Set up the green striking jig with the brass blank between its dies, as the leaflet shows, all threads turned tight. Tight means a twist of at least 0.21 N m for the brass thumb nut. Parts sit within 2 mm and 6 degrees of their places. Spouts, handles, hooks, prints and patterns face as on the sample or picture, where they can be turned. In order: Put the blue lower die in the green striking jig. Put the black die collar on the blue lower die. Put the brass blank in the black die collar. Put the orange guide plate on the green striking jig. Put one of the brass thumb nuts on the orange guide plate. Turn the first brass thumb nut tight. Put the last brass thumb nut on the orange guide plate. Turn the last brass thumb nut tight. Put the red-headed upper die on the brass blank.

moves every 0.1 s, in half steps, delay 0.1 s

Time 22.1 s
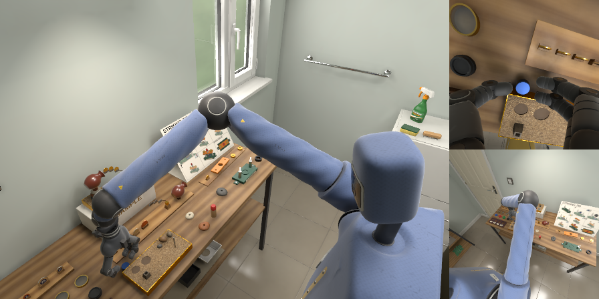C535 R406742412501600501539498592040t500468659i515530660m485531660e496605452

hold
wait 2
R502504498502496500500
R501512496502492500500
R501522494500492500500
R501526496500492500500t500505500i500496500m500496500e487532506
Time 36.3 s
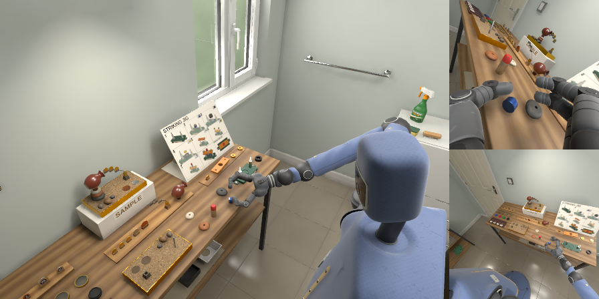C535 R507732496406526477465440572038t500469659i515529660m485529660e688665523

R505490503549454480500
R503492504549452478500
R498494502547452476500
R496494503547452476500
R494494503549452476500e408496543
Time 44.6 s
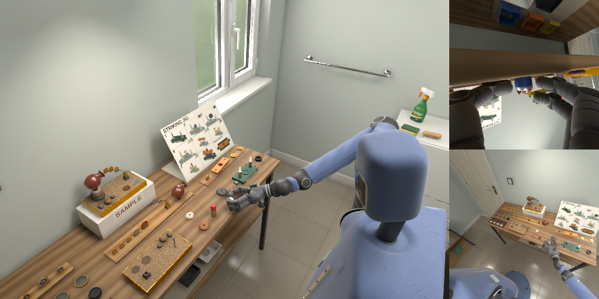C535 R504746498406535506487481403038t500469658i515529660m485529660e677669529

Rm500501500
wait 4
R502490498
R502480498
R500470498497498496500
R499466496494494491500
R502474498489492480500
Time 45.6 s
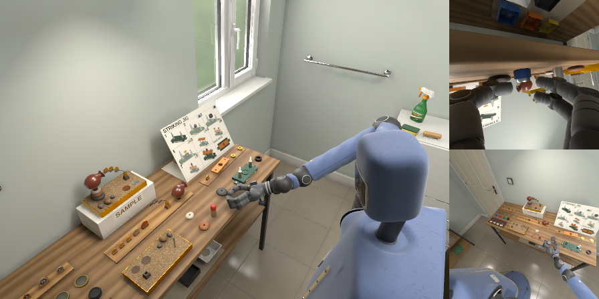C535 R504741498407537504488479403038t500469658i515529660m485529660e681667527

R504484501485490470500
R505488505482488464500
R505492505483492458500
R505494507484496450500
R503494508485498446500
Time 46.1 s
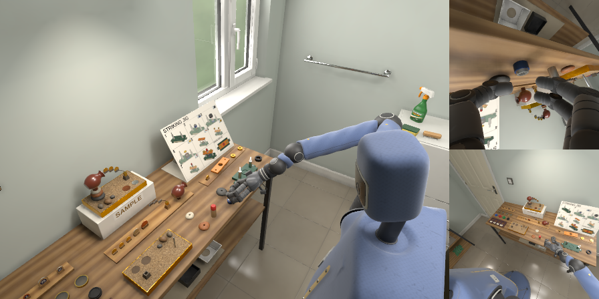C535 R506739499425565489486468406038t500469658i515529660m485529660e675663530

R503496506491504443500
R504498499494508440500
R503498495497512442500
R501500492501516443500e343436533
R500500490505518444500e334432523
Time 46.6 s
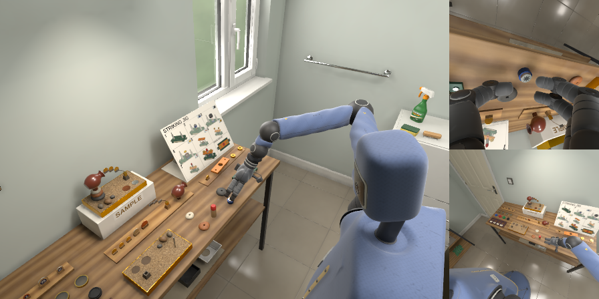C535 R508740500463592489463475411038t500469659i515529660m485529660e641650541

R498502488510522448500e330434511
R496506486512524449500
R496508488510518460500
R497508492506510477500e420470493
R501506496504504489500e461480494
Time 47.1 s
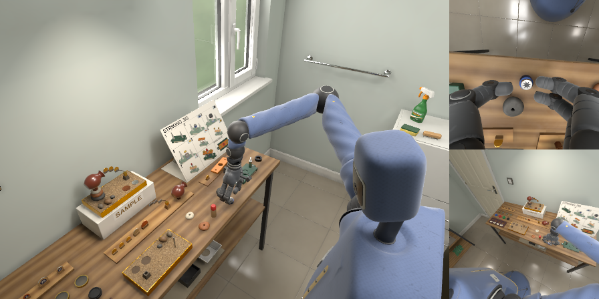C535 R508742498498600499443498418038t500469659i515529660m485529660e607637541

hold
hold
R499500496
hold
hold
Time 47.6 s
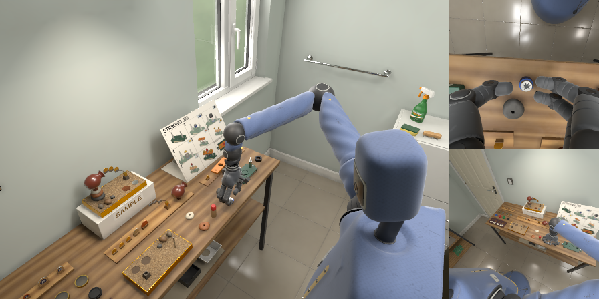C535 R508743498500600500443500418038t500469659i515529660m485529660e604635541

hold
R497502496e498494498
R493508495502502500500e491488497
R493516495e487484496
R495522497t500505500i500496500m500496500e489484496
R497520496t500512500i500488500m500488500e496492499
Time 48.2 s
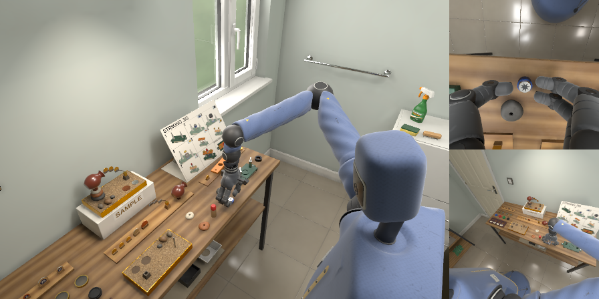C535 R507746498500600500442500418038t500469659i515529660m485529660e600631540

R502514498t500512500i500488500m500488500
R502504498t500502500i500500499m500497500
Rt500498498i500500498m500500498
R500500498t500505495i500494495m500495495
Rt500510493i500490495m500492495
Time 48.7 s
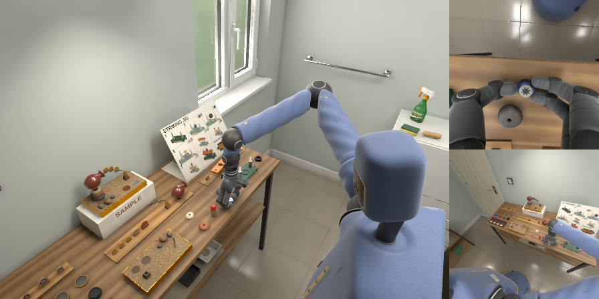C535 R507749498500600500442500418023t500476658i515522659m485522659e600631539

Rt500507496i500494497m500495497
Rt500509497i500491497m500491497
hold
Rt500510497i500490497
Rt500511496i500489496m500490496
Ri500488495m500489496
Rt500509497i500491497m500491497
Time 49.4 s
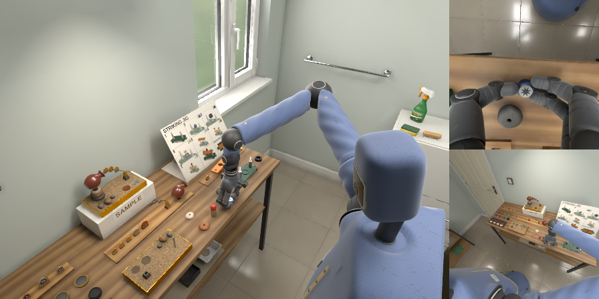C535 R507749498500600500442500418020t500479657i515521660m485521659e600631539

Rt500503499i500497499m500497499
Rt500499500i500501500m500501500
Rt500498500i500502500m500503500
Rt500497499i500504499m500504499
Rt500497500i500504500
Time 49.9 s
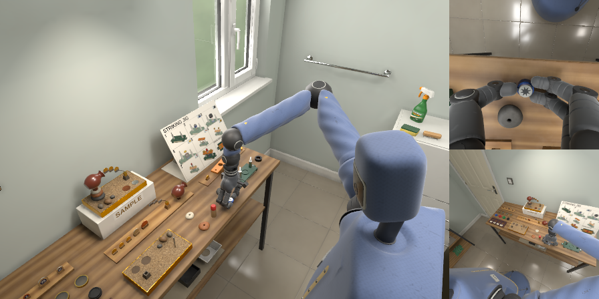C535 R507749498500600500442500418023t500476658i515522660m485522660e600631539

Rt500498500
Rm500502500
Rt500499501m500501501
Rt500499501m500501501
Rt500499501i500501500
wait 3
R499494496498500500500t500505500i500496500m500496500
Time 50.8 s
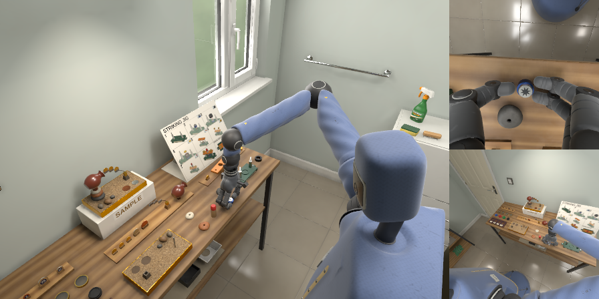C535 R507749498500600500442500418030t500473658i515526660m485526660e600631539

Ri500490500m500495500
Rt500505500i500495500m500495500
Rt500498500i500495500m500495500
Ri500501500m500495500
Rt500502498i500497499m500498499
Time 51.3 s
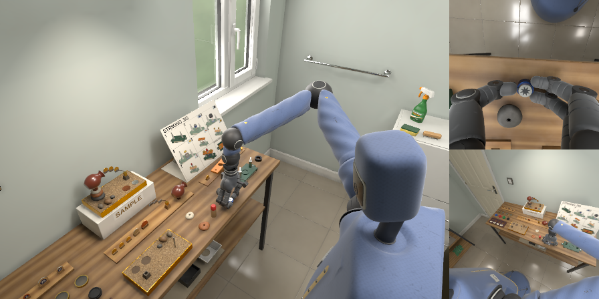C535 R507749497500600499442499418022t500475659i515520660m485520660e600631540

Rt500508496i500494497m500497497
Rt500507497i500495498m500498498
Ri500495498m500497498
Rt500506498m500496498
Rt500507498i500493497m500494498
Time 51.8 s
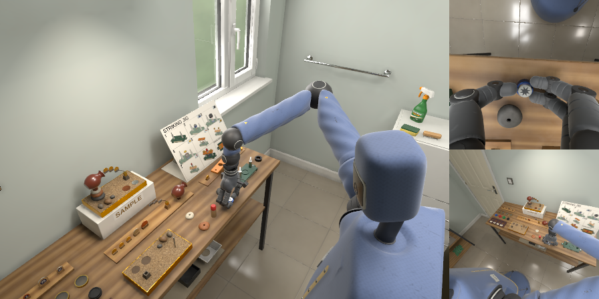C535 R507749497500600499442499418020t500477657i515519660m485520659e600631540

hold
hold
R502486498e504488497
R504472501502504500500e512472496
R512454514503512504500i500492497e533462493
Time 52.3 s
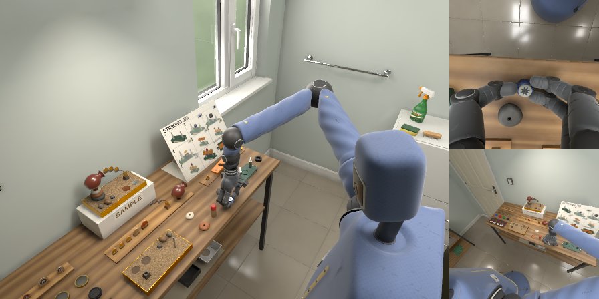C535 R507746498500600500441500419020t500478658i515520660m485520660e601628539

R525442532505522507500e562472496
R541432554510536513500t500507497i500491496m500493496e597490500
R552430571510548515500t500508496m500492496e616506502
R557432580508556513500t500509496i500490495m500491496e617514499
R554436581506558509500e601512496
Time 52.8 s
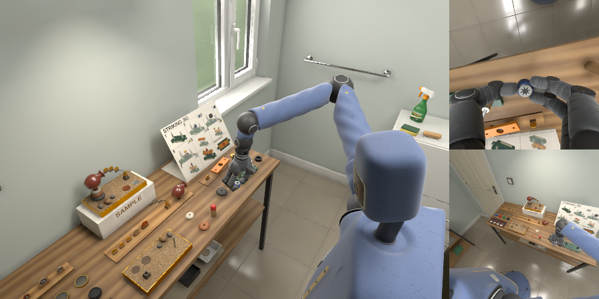C535 R518729514490599508417496445019t500478658i515519660m485520660e627625538

R544452570501552506500e575496490
R534466557499544504500e555492489
R526476548500534502500e538502494
R521484543500528500500e528508498
R517490540498524500500
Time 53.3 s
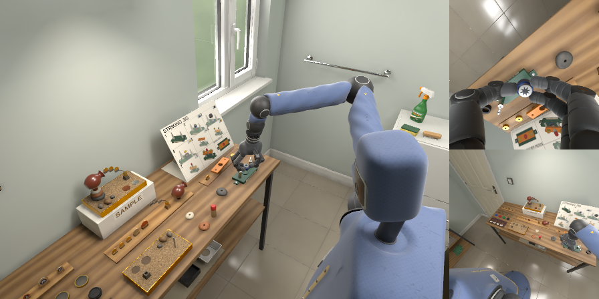C535 R527722530490599511402492480019t500478658i515519660m485520660e641625536

R515492540498524502500
R512498539498522502500
R510502539496520501500
R506506536496518499500
R501510532493518497500
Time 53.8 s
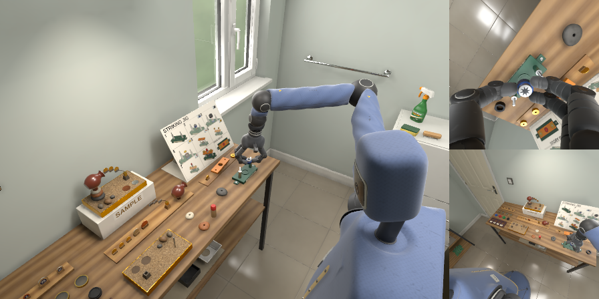C535 R530722541491599509400491501019t500478658i515519660m485520660e644629536

R496514527493516497500
R493516519494512499500
R492518511494510499500e488504504
R493520505494508499500e484500503
R492522499494504499500
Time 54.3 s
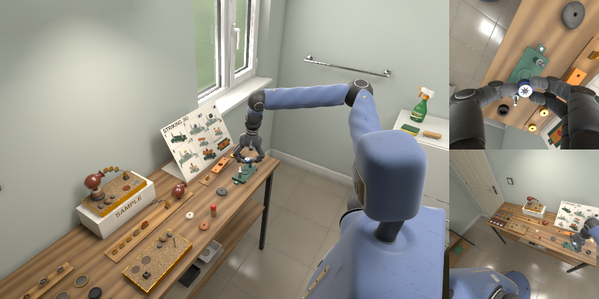C535 R528728547494600503401493513019t500478658i515519660m485520660e640629537

R493522497496500499500
R495522497496500499500
R495522497
R497522496498500500500
R498522498
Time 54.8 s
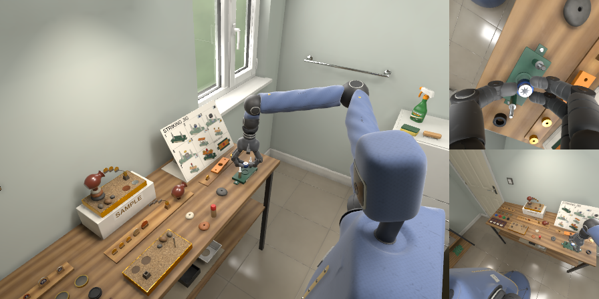C535 R527735547495600499401495514019t500478658i515519660m485520660e637631538

R500518498498500498500t500509497i500489494m500491495
R499516496
hold
hold
R502496498
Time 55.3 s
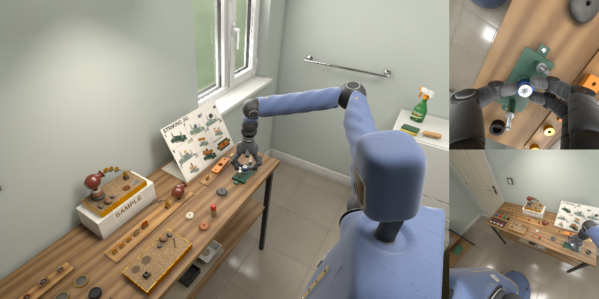C535 R527739547496600497401496514019t500478658i515519660m485520660e636632539

hold
hold
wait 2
R500500498
R502504500500500502500
R503510504503500504500
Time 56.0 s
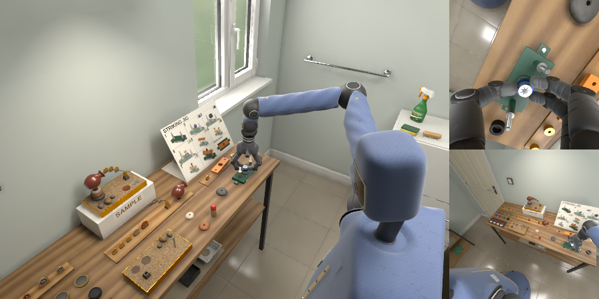C535 R527740547495600498401496514019t500478658i515519660m485520660e636633539

R503514506
R502512502e502504502
R500508498t500506498i500492495m500493496e500504502
Rt500502500i500497499m500498499e502502500
R502498498t500499500i500501500m500501500
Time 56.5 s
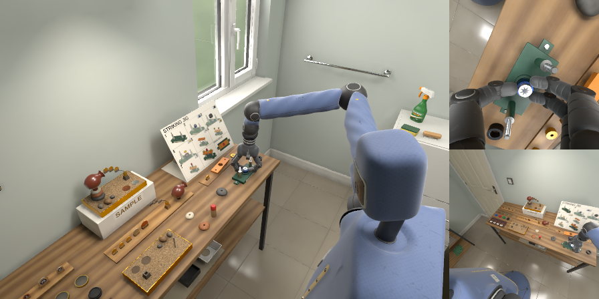C535 R527744548494600498401494513020t500477658i515519660m485520660e637634539

R502496498t500498500i500502500m500502500
Rt500497499i500504500m500504500
Rt500496500i500504500m500505500
Rt500495500i500506500m500506500
Rt500498501m500504500
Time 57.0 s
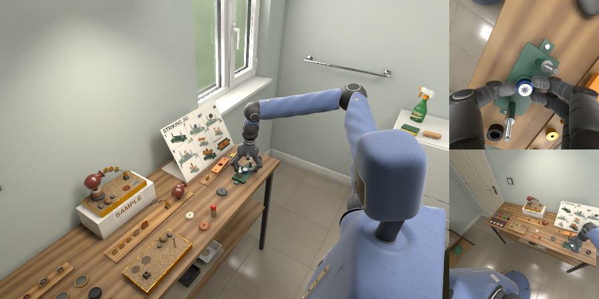C535 R527744548494600499401494514028t500473658i515523661m485524660e637634539

Rt500499500i500503499
hold
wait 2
R500486498
R502474498
R508456501502502502500
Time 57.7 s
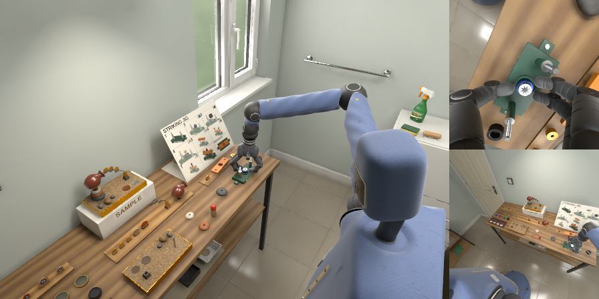C535 R527742548494600499401494514033t500471658i515527660m485527660e638634539

R517440507507502503500t500496500i500504500m500504499e529488491
R527430518511500504500t500494500i500506500m500506499
R533428531515498504500m500506500
R530446548516496501500
R520468564516492497500
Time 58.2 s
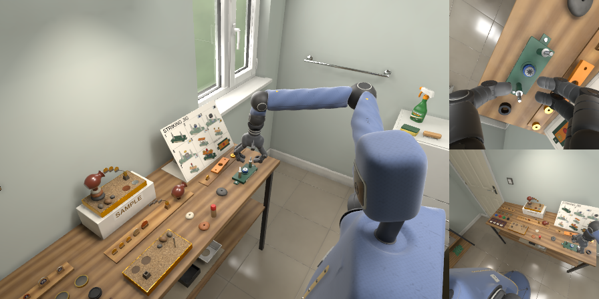C535 R533726554490599507401489513044t500466658i515532660m485533660e648633536

R518494572515488495500e502502500
R524516575517484493500e506504499
R537540569517482491500
R546554559516484489500
R546558545513488490500
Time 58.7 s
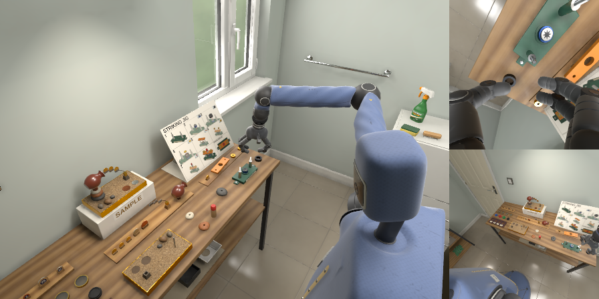C535 R541730574494598519400494498045t500465658i515533660m485534660e651635536

R535554531511490492500
R523538517509494494500
R513522506
R504508499
R502502498
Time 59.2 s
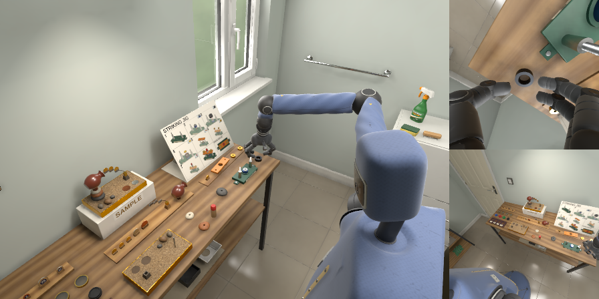C535 R548742580498597526400500492046t500465658i515533660m485534660e653640536

hold
hold
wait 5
R500494498
Re498496500
R499496496
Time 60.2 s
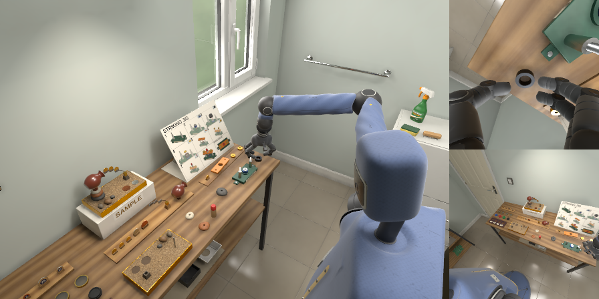C535 R548742581498597526400500492046t500465658i515533660m485534660e653639536

R499496496
hold
hold
R500502498500498500500
R500508498
R502516498
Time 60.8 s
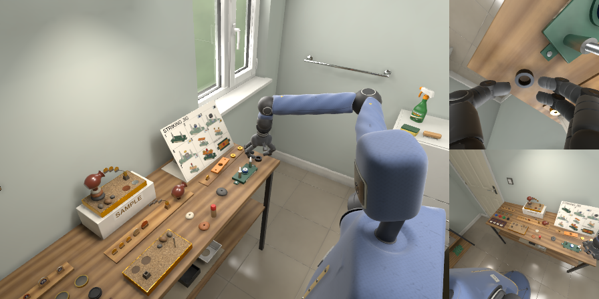C535 R548743580498597526400500491046t500465658i515533660m485534660e653639537

R502522498t500502500i500496500m500496500
R502520498t500510500i500488500m500488500
R500512498i500489500
Rt500505500i500495500m500495500
Rt500499499i500498499
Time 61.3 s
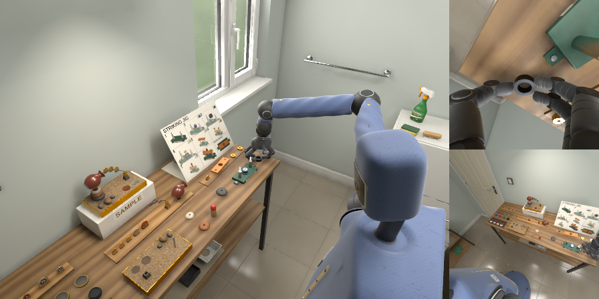C535 R548748581498597526400500491031t500472659i515526661m485524660e652641537

Rt500504498i500495497m500497498
Rt500508496i500491496m500493496
Rt500507498i500493497m500495498
Rt500508498i500491497m500493498
hold
Rt500508497
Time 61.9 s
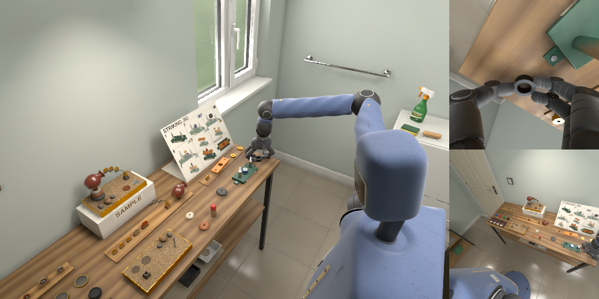C535 R548748581498597526400500491030t500472658i515525661m485524660e652641537

Rt500509496i500489495m500492496
Rt500511496m500491496
R502496498i500488495
R499486496
R495474495t500510496i500489495m500492496
R480454487502504502500t500507497i500491496m500494497e488480500
R466438477503508504500e478472502
R454430469501508506500t500509497i500490495m500493497e472466501
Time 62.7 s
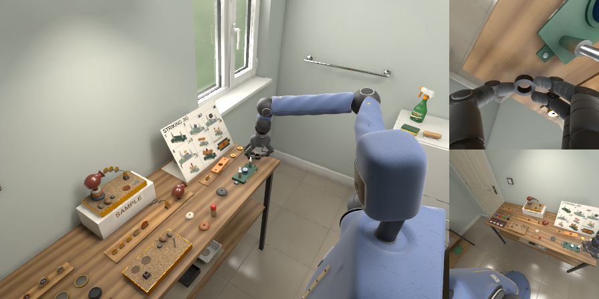C535 R544739578497596527400498494030t500472658i515525661m485524660e650637537

R448432466501510506500t500510496i500489495m500492497e466466501
R454442467501510506500t500511495i500488494m500491496e466474501
R463456470501508504500e470476501
R469464471498508502500
R468468467498508502500
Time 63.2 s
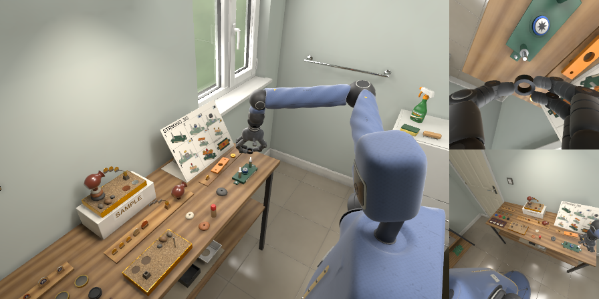C535 R532726570495596528400494502030t500472658i515525661m485524660e642628537

R472474462498508502500
R475480459498508500500
R479488455498508500500
R482496452498508500500
R488504451498506498500e476490502
